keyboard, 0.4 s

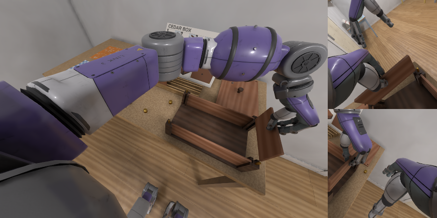R 442 272 45, 0 100 0, 48 0 88, 96, tips 15 -12 123, 21 106 124, 4 106 125, -13 107 122. L 360 326 154, -3 100 -4, -84 0 54, 3, tips 15 -37 124, 20 -55 125, 5 -54 124, -12 -51 122. Base. Head 29 54. Camera 518, 0 81 58, 100 0 0

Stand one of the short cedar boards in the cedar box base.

L> d3 f4 w3 e4 l1 x3
